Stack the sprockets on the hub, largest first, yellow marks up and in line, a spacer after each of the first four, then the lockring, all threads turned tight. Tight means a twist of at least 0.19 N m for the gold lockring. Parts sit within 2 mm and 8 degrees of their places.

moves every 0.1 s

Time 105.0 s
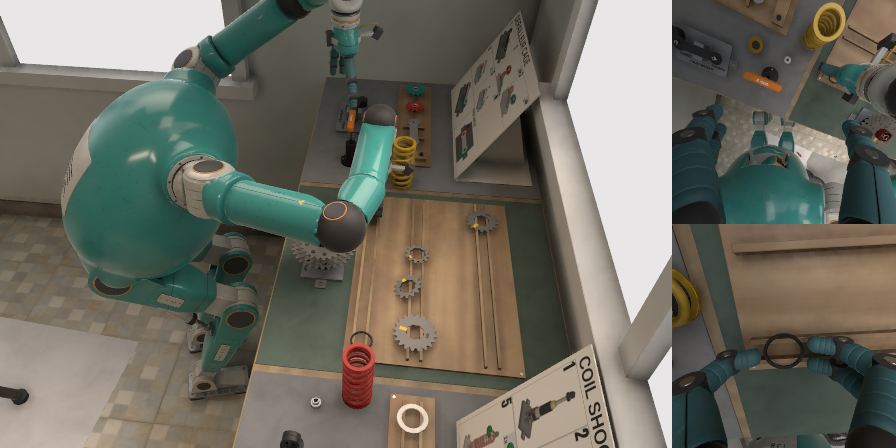C544 R522735513500600498487498401045t500468630i512530631m488531631e501685443 L503675549501600500523500403126t500575645i512426647m488426647e474651608

R500502500
R500501500
R500501500
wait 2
Rt500506500i500495500m500495500
hold
Rt500505499i500495500m500495500
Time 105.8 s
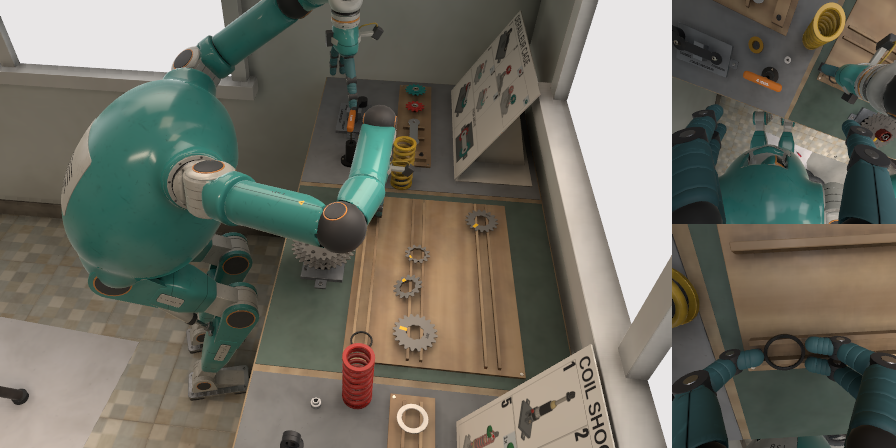C544 R522735513500600498487498401038t500472630i512527631m488527631e501685443 L503675549501600500523500403126t500575645i512426647m488426647e474651608

Rt500503499i500495500m500495500
Rt500498499i500498500m500499500
Rt500500499m500499499
Rt500502499i500498499m500498499
hold
R500496500t500503499i500497499m500497499
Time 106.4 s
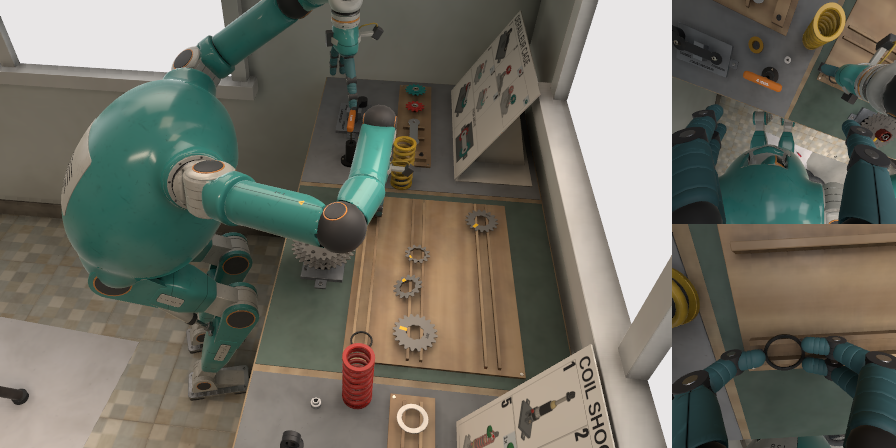C544 R522735513500600498487498401035t500473629i512525631m488526630e501685443 L503675549501600500523500403126t500575645i512426647m488426647e474651608

R500489499t500504499m500496499
R495482492i500496499
R486477480t500505499m500495499
R479476469t500506498i500495499
R475477462
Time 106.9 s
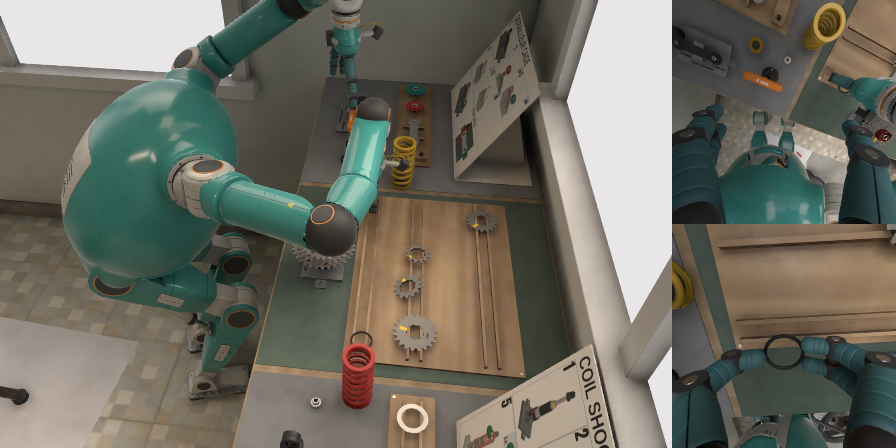C544 R518727507500600499487499401035t500473630i512524631m488525631e495681436 L503675549501600500523500403126t500575645i512426647m488426647e474651608

R473478460
R473478460
R473480459499500501500
R472484458
R473490459
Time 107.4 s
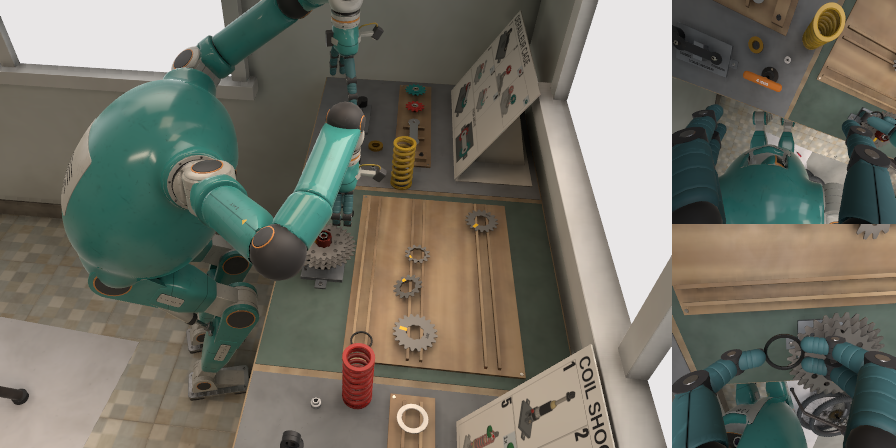C544 R502715483501600498487498401035t500473630i512524631m488525631e472676419 L503675549501600500523500403126t500575645i512426647m488426647e474651608

R475495462
R480499471
R487501481e475504491
R494501490e488504495
R497501495
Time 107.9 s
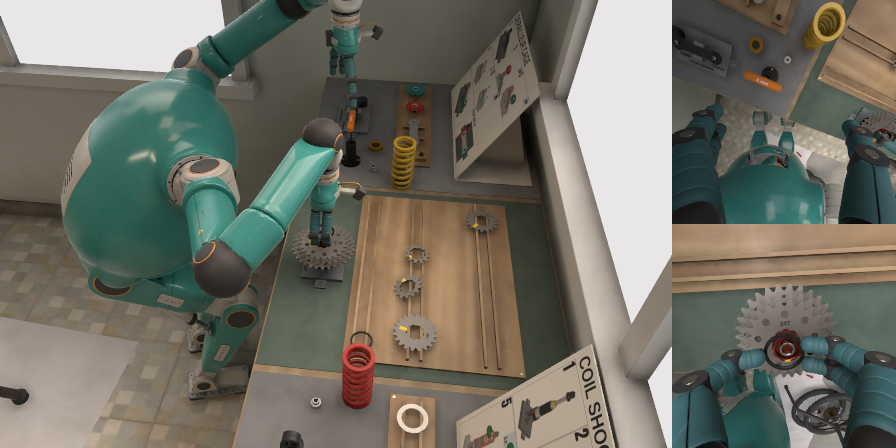C544 R493714469500600498487498401035t500473630i512524631m488525631e453677411 L503675549501600500523500403126t500575645i512426647m488426647e473651608

R498501497
hold
hold
hold
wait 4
R501502500501500500500
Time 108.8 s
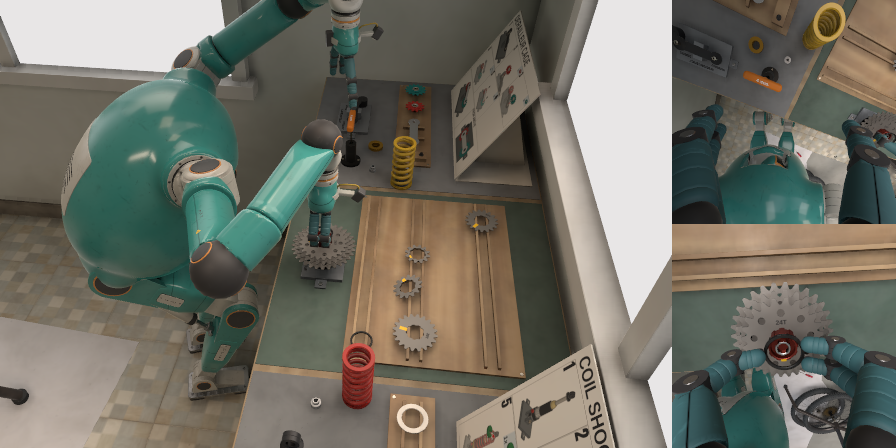C544 R492714469500600498487498401035t500473630i512524631m488525631e452677411 L503675549501600500523500403126t500575645i512426647m488426647e474651608

R502504501502500501500
R502504501
R501504501
R499503500
R498501500
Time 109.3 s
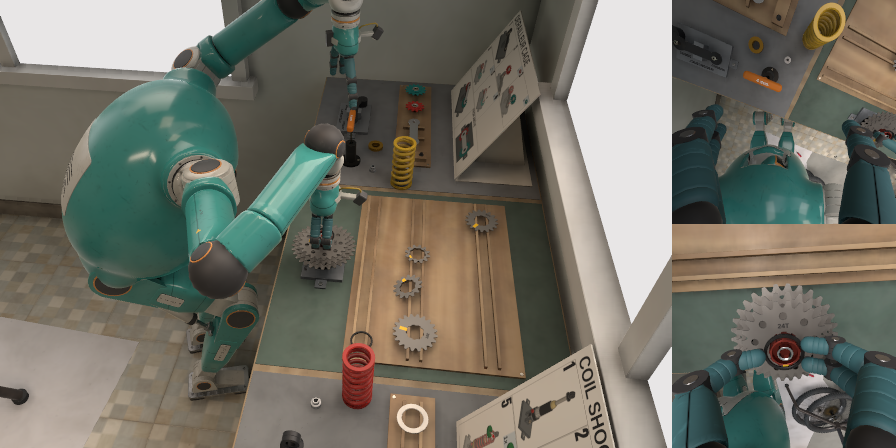C544 R493716469499600500487500401035t500473630i512524631m488525631e451677411 L503675549501600500523500403126t500575645i512426647m488426647e474651608

hold
R500501499
hold
R501501499
R501502500
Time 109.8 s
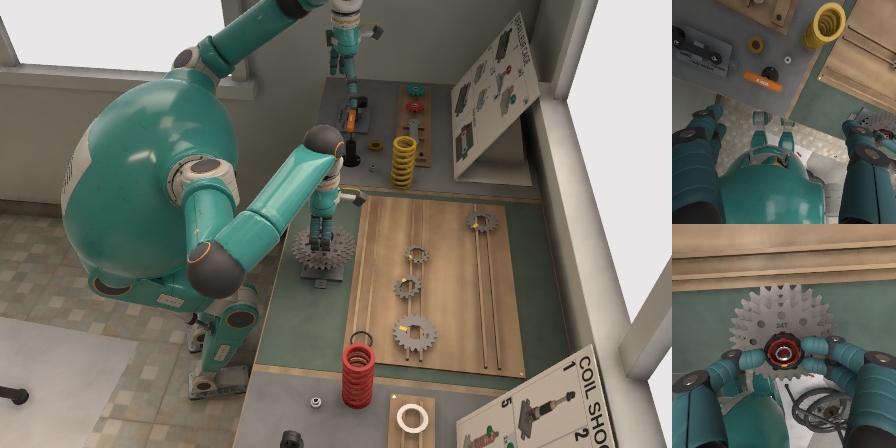C544 R493717469499600500487500401035t500473630i512524631m488525631e451677411 L503675549501600500523500403126t500575645i512426647m488426647e474651608

R500504500
R500506500
R500507500
R500506500
R500505500
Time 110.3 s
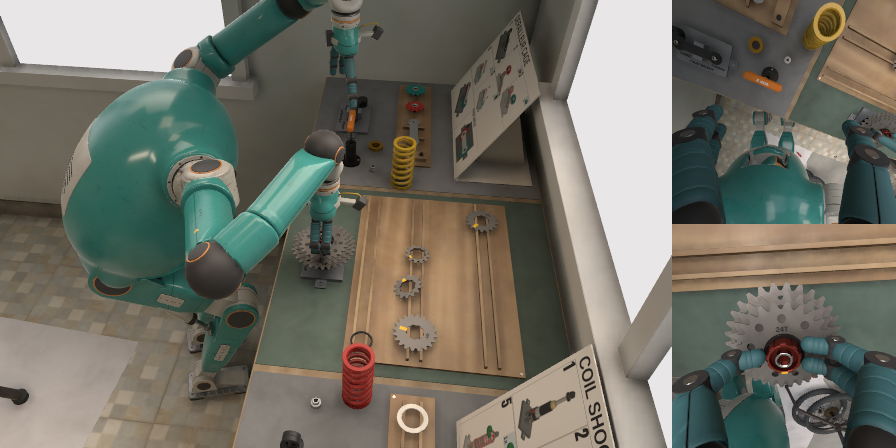C544 R493719469499600500487499401035t500473630i512524631m488525631e450677410 L503675549501600500523500403126t500575645i512426647m488426647e474651608

R500504500
hold
R500501500
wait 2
Rt500503499i500497499m500497499
Rt500500501i500499500m500499500
Rt500498500i500502500m500502500
Rt500497500i500503500m500503500
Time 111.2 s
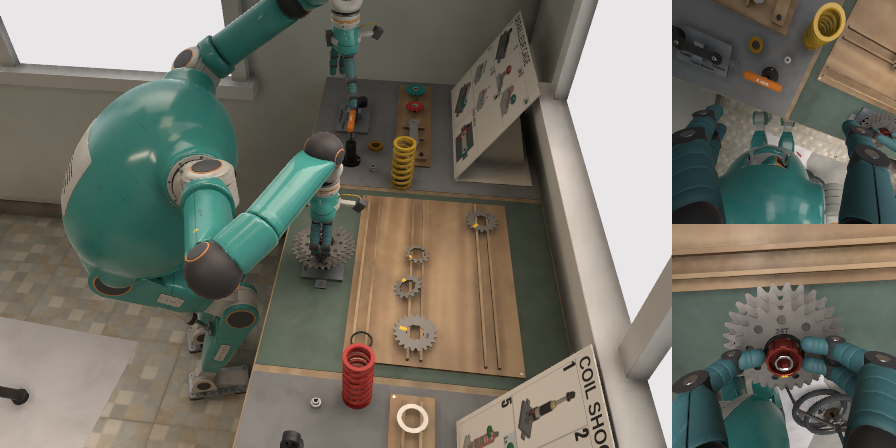C544 R493720469499600500487500401035t500473630i512525631m488525631e450677410 L503675549501600500523500403126t500575645i512426647m488426647e474651608

Rt500496500i500505500m500505500
R500501500
Rt500497500
Ri500503501
Rt500498500
Rm500501500
R500497500
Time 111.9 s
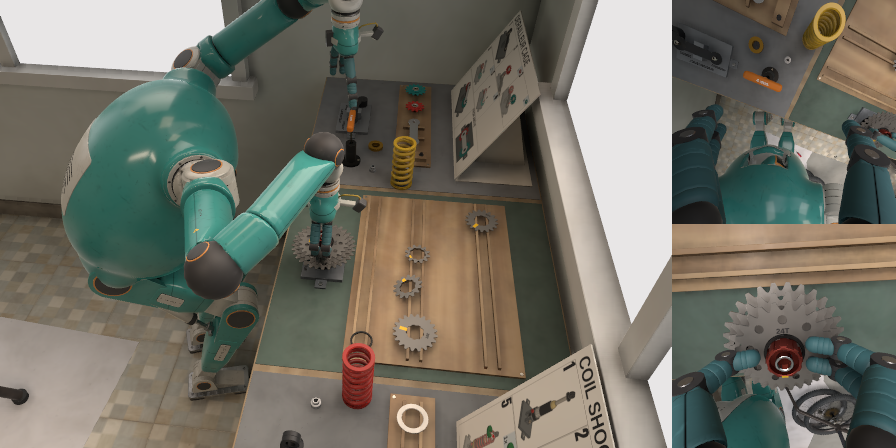C544 R493721469499600500487499401045t500468629i512529631m488530631e450677410 L503675549501600500523500403126t500575645i512426647m488426647e474651608

R500490500t500501500i500502500
R503485497i500499499m500498499
R508483491t500503500i500496498m500496499
R516488480t500501500i500499500m500499500
R526497469
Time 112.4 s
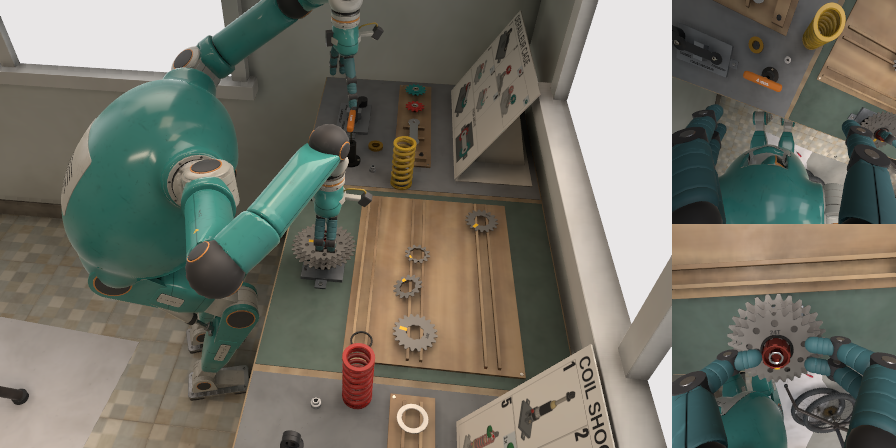C544 R495714466499600500487500401042t500469629i512528630m488528630e450676410 L503675549501600500523500403126t500575645i512426647m488426647e473651608

R532504461
R533508459i500501500m500501500
R533511459499500499500
R533513460e505503500
R533515460e510504501
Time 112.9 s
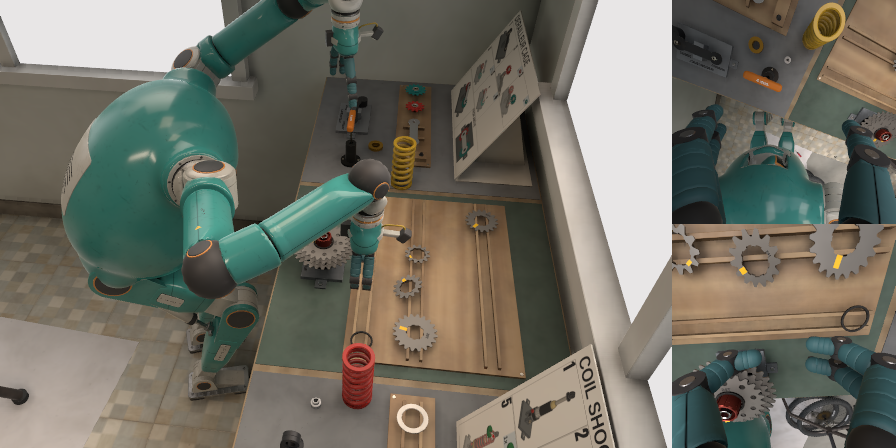C544 R513718443499600500487500401043t500469629i512529631m488529630e450676410 L503675549501600500523500403126t500575645i512426647m488426647e473651608

R533515461499500499500
R533516460
R533516460
R532515462
R529514466
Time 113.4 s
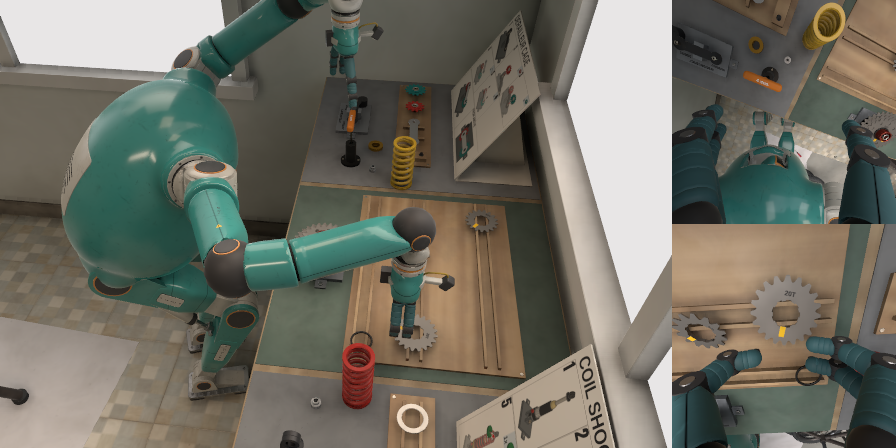C544 R531726422499600500487499401043t500469629i512529631m488529630e459678412 L503675549501600500523500403126t500575645i512426647m488426647e473651608

R522513474498500499500
R513511485
R506508494
R502506499
hold
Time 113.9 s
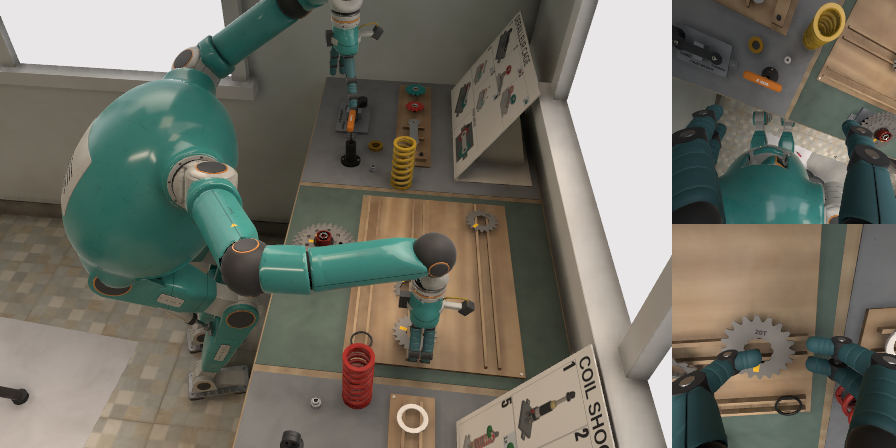C544 R537731414500600498487498401043t500469629i512529631m488529630e464679414 L503675549501600500523500403126t500575645i512426647m488426647e473651608

R500501500
R500501500
hold
R500500500
hold
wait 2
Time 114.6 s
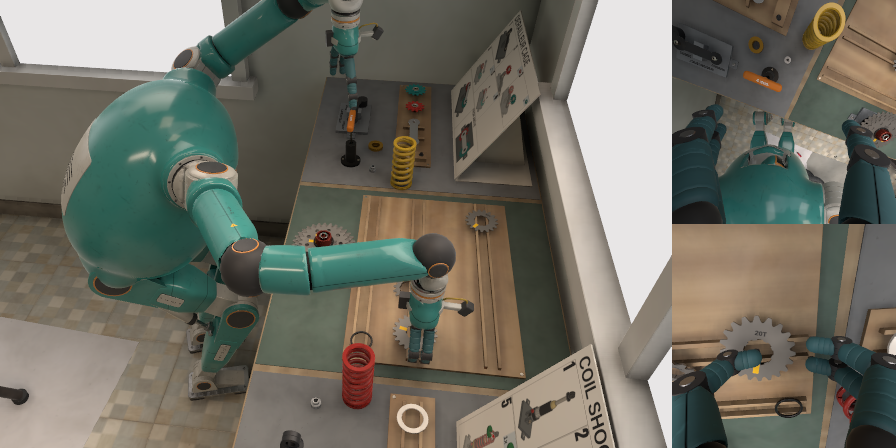C544 R537732414500600498487498401043t500469629i512529631m488529630e463679414 L503675549501600500523500403126t500575645i512426647m488426647e474651608

R498503501t500506500i500495500m500495500
R497506501
R497507501i500495500m500495500
R498506501t500503500i500496500m500496500
R499505500t500497500i500499500m500500501
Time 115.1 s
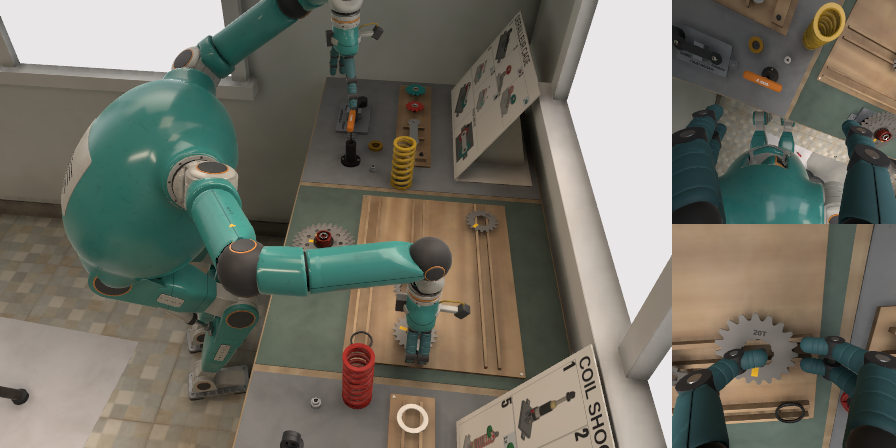C544 R536735414500600498487498401031t500475630i512523631m488523630e462679413 L503675549501600500523500403126t500575645i512426647m488426647e474651608

Rt500500499i500498499m500498499
R500502500t500502500i500499500m500499500
Rt500502500
Rt500502500
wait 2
Rt500504500i500495500m500495500
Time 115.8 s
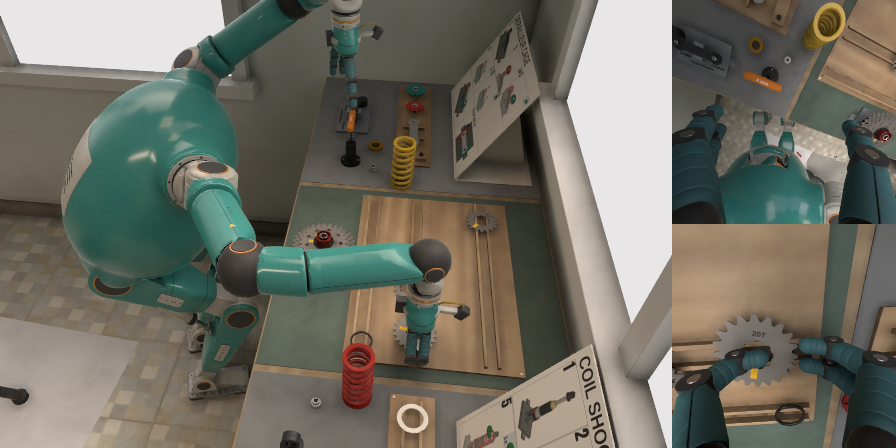C544 R536735414500600498487498401029t500476629i512522630m488522630e462679413 L503675549501600500523500403126t500575645i512426647m488426647e474651608

hold
Rt500504500m500495500
Rt500503500i500495500m500495500
Rt500503500m500495500
Rt500498500i500499500m500500501
R500501500t500501499i500499499m500498499
Rt500504497i500497498m500497498
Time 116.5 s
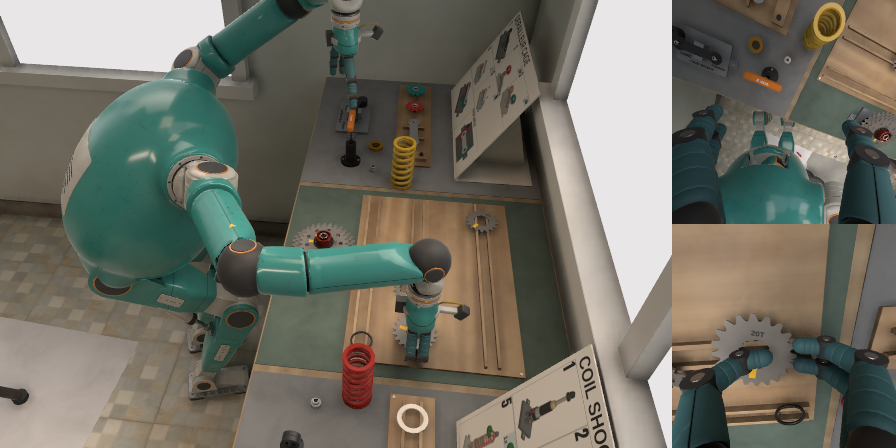C544 R536735414500600498487498401019t500480629i512516630m488516631e462679413 L503675549501600500523500403126t500575645i512426647m488426647e474651608

R500497500t500502499i500498499m500498499
R500490501t500503499i500497499m500497499
R494482507499499499500t500504499
R484477518498497499500m500496499
R475476528497495500500t500504498i500497499
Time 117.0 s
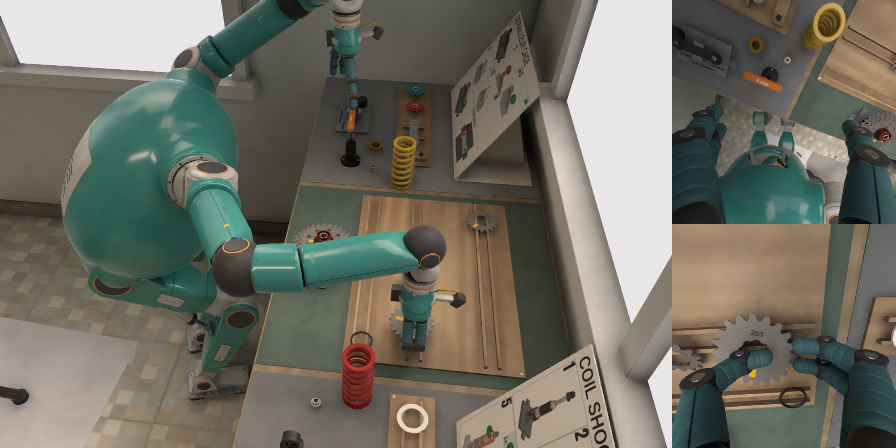C544 R533729418501600496489496401018t500480630i512516630m488516631e459678413 L503675549501600500523500403126t500575645i512426647m488426647e474651608

R470477533497495500500e481498495
R468478536497495500500e483500495
R468479537497494501500
R468480537496494501500
R467481537496494501500t500506497i500495499m500495498
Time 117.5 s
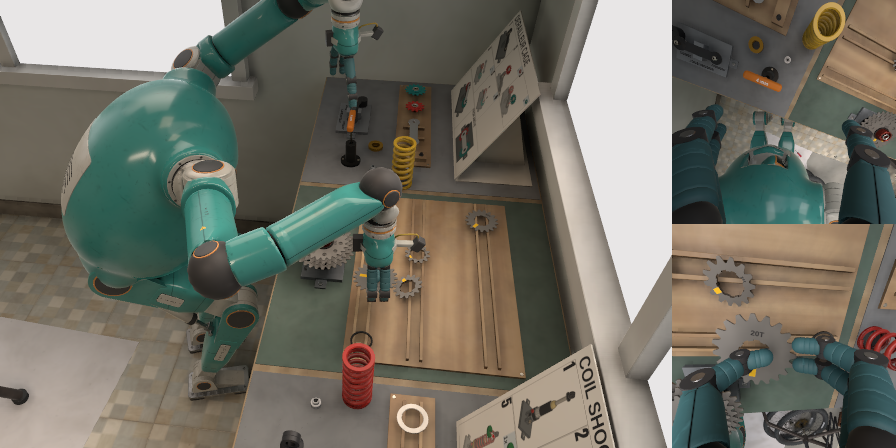C544 R516717437502599489499489401018t500480630i512516630m488516631e451677411 L503675549501600500523500403126t500575645i512426647m488426647e474651608

R466483538497494501500
R466487539497494501500t500507496i500495498m500494497
R467493537497494502500
R471497534497495502500t500508496i500494497m500493497
R477500527498496501500
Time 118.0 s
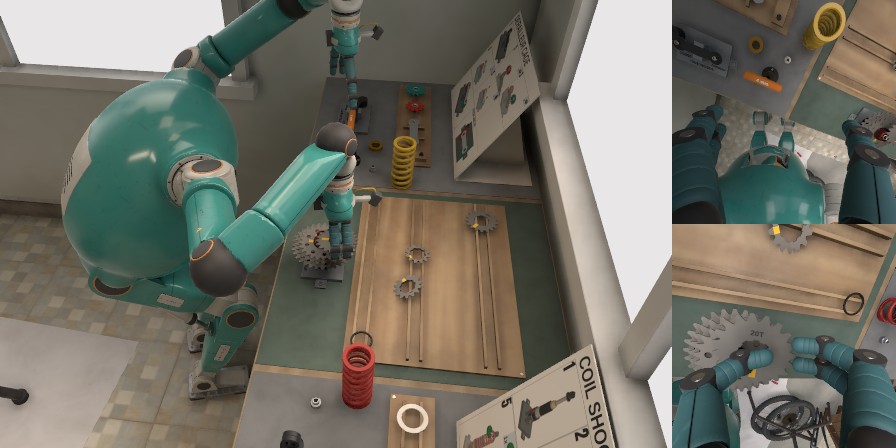C544 R499711456503598482510482402018t500481630i512515631m488516631e453676411 L503675549501600500523500403126t500575645i512426647m488426647e474651608

R485501517499498501500
R492501509500499501500
R496501505
R498501503
hold
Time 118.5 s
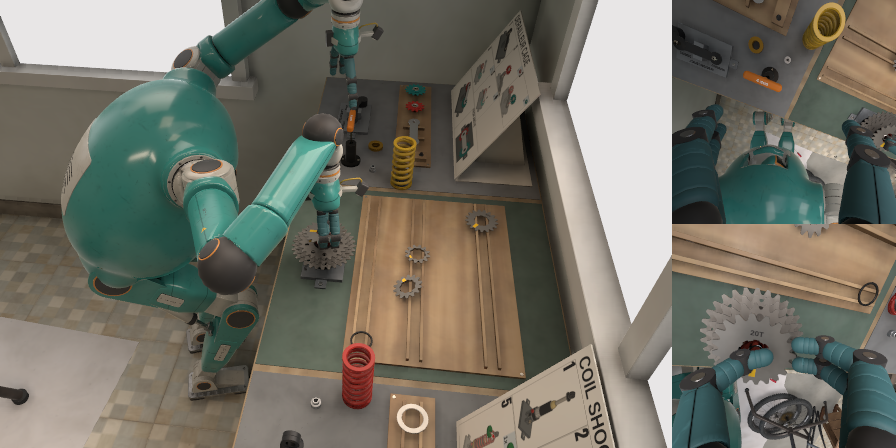C544 R494712462503598481513481403018t500481630i512515631m488515631e455676412 L503675549501600500523500403126t500575645i512426647m488426647e474651608

hold
hold
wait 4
R500502501499499501500
R500504501498499503500
R500504500
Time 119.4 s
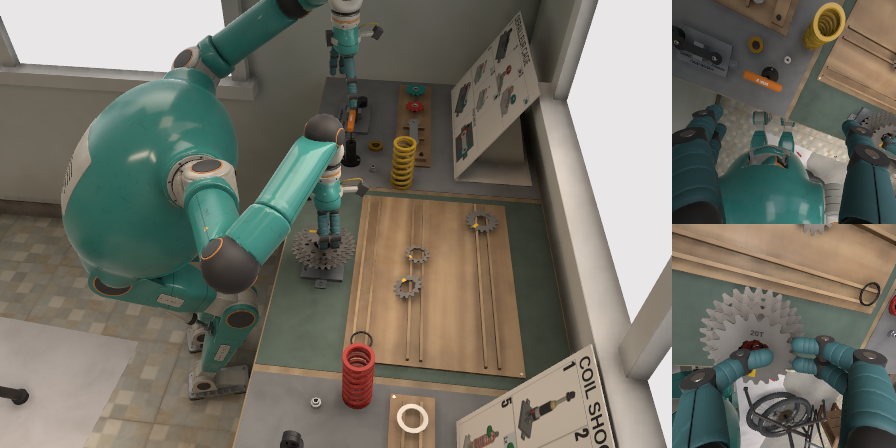C544 R494713462501598480514480403018t500481630i512515631m488515631e457676412 L503675549501600500523500403126t500575645i512426647m488426647e474651608

R499504500
hold
R498501500
R499501499
hold
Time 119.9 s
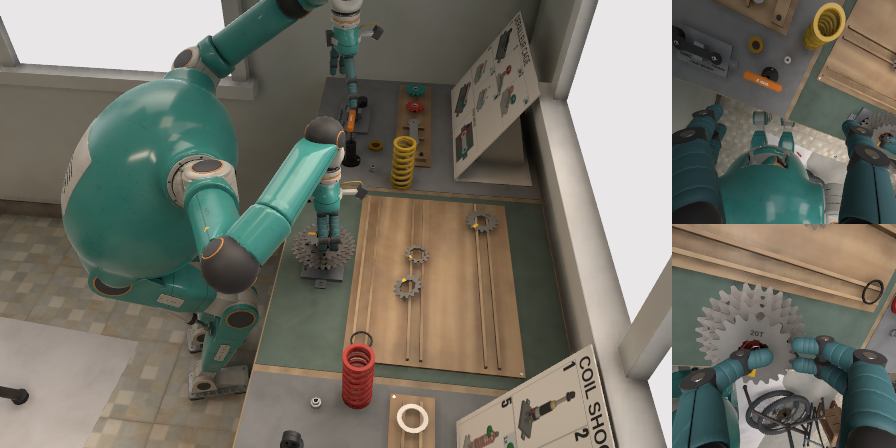C544 R493714462500598479514480403018t500481630i512515631m488515631e456676412 L503675549501600500523500403126t500575645i512426647m488426647e474651608

R501500498
hold
R501500498500502499500t500507496i500496498m500495497
R500500498501503499500t500505497i500497499m500497498
R501501498502499500500
